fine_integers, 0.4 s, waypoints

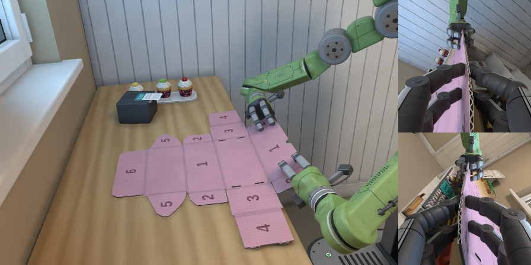R 400 -117 834, 7 99 -10, 51 5 86, 0, tips 18 -6 147, 18 7 146, -18 9 146, -18 -4 145. L 402 103 836, 5 -99 -10, -51 6 -86, 0, tips 18 8 146, 18 -5 146, -18 -8 147, -18 5 146. Base. Camera 685 813 1326, -8 -88 -46, -99 12 -6
39966,-11676,83353,-6376,-20330,-18704,0,1821,-642,14698,1842,651,14563,-1842,949,14650,-1842,-389,14465,40220,10261,83609,6090,-20302,18653,0,1780,801,14621,1842,-502,14564,-1842,-806,14694,-1842,504,14587,0,0,0

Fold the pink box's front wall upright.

41949,-11784,85714,-11057,-15597,-16005,0,1844,1398,13611,1842,-1568,13323,-1842,-1739,13142,-1842,1479,13392,42116,10295,85759,10855,-15706,15893,0,1800,-882,13712,1842,1894,13189,-1842,2034,13113,-1842,-1750,13299,-10,4,0
